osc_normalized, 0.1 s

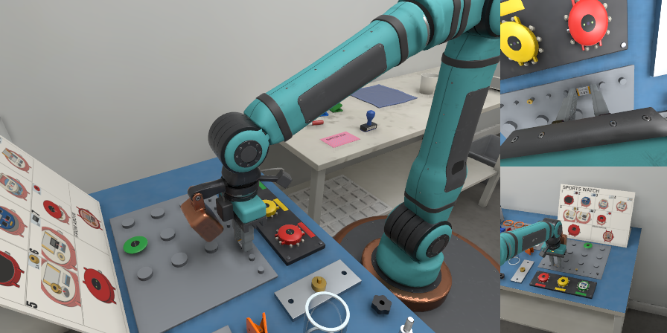R 594 61 829, 0 0 -100, -20 98 0, 26. Camera 707 527 1302, -23 -82 -53, -96 29 -3

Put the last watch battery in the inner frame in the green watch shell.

[0.000, -0.002, -0.002, 0.000, 0.000, 0.000, 0.63]
